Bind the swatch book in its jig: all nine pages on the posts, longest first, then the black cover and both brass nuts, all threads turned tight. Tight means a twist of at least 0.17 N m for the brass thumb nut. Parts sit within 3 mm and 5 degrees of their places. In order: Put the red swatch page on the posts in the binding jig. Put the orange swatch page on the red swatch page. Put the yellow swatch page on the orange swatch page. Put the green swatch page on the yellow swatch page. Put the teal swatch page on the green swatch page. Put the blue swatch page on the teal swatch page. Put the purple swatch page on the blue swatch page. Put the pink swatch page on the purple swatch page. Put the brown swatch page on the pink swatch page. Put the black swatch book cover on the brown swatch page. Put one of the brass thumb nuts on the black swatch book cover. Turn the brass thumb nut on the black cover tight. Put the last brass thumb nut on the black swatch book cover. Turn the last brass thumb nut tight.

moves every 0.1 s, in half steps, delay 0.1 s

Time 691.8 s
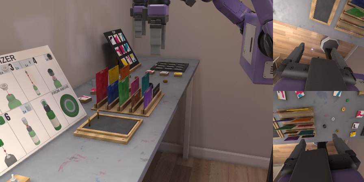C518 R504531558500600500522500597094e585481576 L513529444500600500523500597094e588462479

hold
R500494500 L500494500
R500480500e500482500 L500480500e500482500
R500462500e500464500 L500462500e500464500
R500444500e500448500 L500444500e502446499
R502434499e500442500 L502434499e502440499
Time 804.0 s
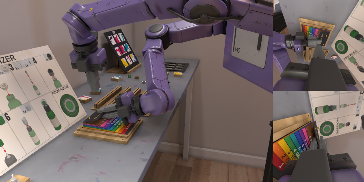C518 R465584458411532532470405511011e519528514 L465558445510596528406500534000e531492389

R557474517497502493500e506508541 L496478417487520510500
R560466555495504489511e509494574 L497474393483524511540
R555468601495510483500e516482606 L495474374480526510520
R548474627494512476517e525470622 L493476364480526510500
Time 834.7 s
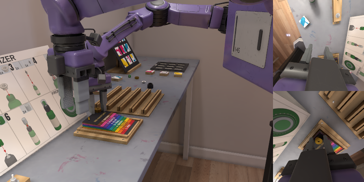C518 R462586467500600500574500568034e519506524 L461550384500600500424500566042e540481360

R500500500500348500500e503530512
R500500500500348500500
R500500500501348502500e499530509
R500500500501348502500
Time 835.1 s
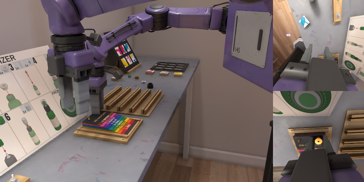C518 R462586467501600500500500600034e519510525 L461550384500600500424500566042e540482360

R500500500500348500500e503530507
R500500500500348500500
R500500500500348500500e502532506
R500500500500362500486
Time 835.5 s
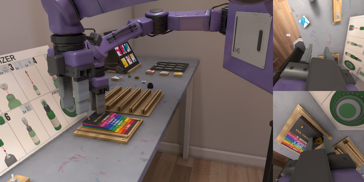C518 R462586467500600500426500567034e519514526 L461550384500600500424500566042e540482360

R500500500500440500500
R500500500500530500479e499494498
R500500500500604500500
R500500500500638500500e498478496
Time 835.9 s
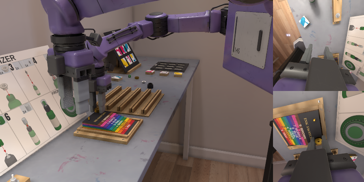C518 R462586467500600500410500544023e519515526 L461550384500600500424500566042e540481360

R500500500500648500500
R500500500500652500500e498478496
R500500500502652499500
R500500500502652499500e498478490
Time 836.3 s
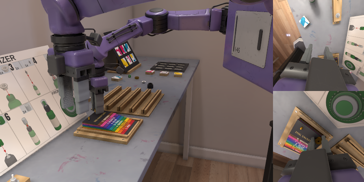C518 R462587467500600500469500595023e519511525 L461550384500600500424500566042e540481360

R500500500500652500500
R500500500500652500500e498474490
R502500499500652500500
R502500499500652500500e500472489
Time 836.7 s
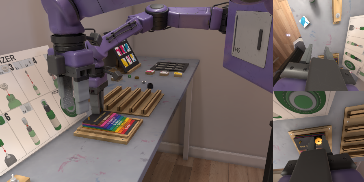C518 R462587467500600500549500587023e519506524 L461550384500600500424500566042e540481360

R502500499499654498500
R500500500499638498510e499478487
R500500500500560500503
R501498502500470500505
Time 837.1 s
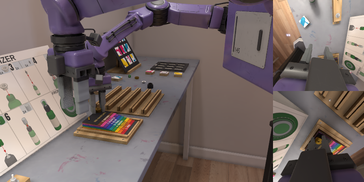C518 R462587467500600499596500526033e519502522 L461550384500600500424500566042e540481360

R501498502500398500500e501522513
R501500502500362500500
R500500500500352500500e498536512
R498500501500348500500
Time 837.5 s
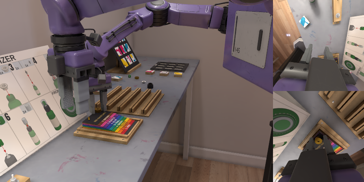C518 R462587467501600500574500568034e519506524 L461550384500600500424500566042e540481360

R500500500500348500500e499532509
R501500502500348500500
R500500500501348502500e500528511
R500500500501348502500
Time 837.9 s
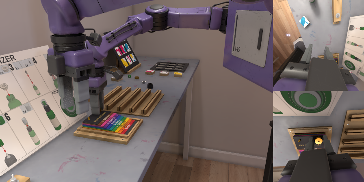C518 R462587467501600500500500600034e519510525 L461550384500600500424500566042e540481360

R500500500500348500500e503530507
R500498500500348500500
R500500500500348500500e502530506
R500500500500354500500
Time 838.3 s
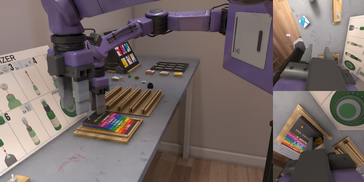C518 R462586467500600500426500568034e519514526 L461550384500600500424500566042e540482360

R500500500500394500500
R500500500500438500500
hold
hold
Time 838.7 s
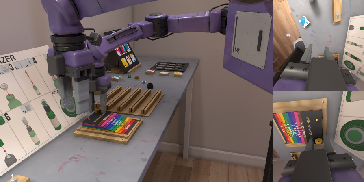C518 R462586467500600500402500518034e519516526 L461550384500600500424500566042e540482360

hold
hold
R500500500500546500477e503496503
R500500500500594500500
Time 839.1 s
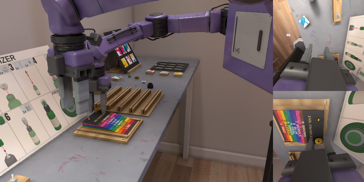C518 R462587467500600500401500517031e519516526 L461550384500600500424500566042e540482360

R500500500500632500500e499484498
R500500500500646500500
R500500500500650500500
R500500500500652500500e498474494
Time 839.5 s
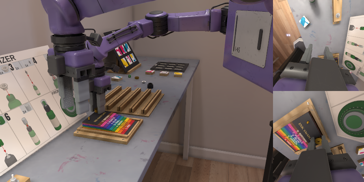C518 R462587467500600500433500574023e519513526 L461550384500600500424500566042e540482360

R500500500500654500500
R500500500500654500500e500476496
R500500500500652500500
R500500500500652500500e498476490
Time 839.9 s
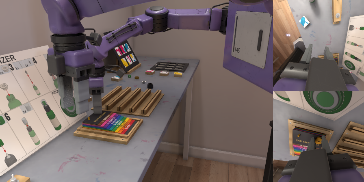C518 R462587467500600500510500600023e519509525 L461550384500600500424500566042e540481360

R500500500500652500500
R500500500499652498500e500474489
R500500500499652498500
R500500500499638498510e500478489
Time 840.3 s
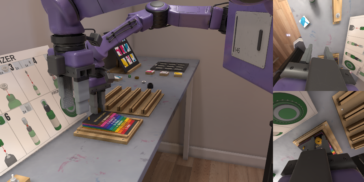C518 R462587467500600500580500560023e518504523 L461550384500600500424500566042e540481360

R500500500500560500504
R501500502500472500500
R501498502500396500506e501522513
R501500502500362500500
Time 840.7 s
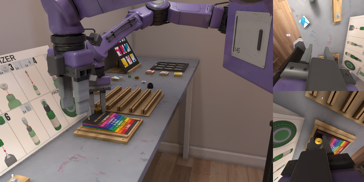C518 R462587467500600499594500535027e519503523 L461550384500600500424500566042e540481360

R500500500500352500500e501532513
R500500500501350502500
R500500500501348502500e500530511
R500500500500348500500
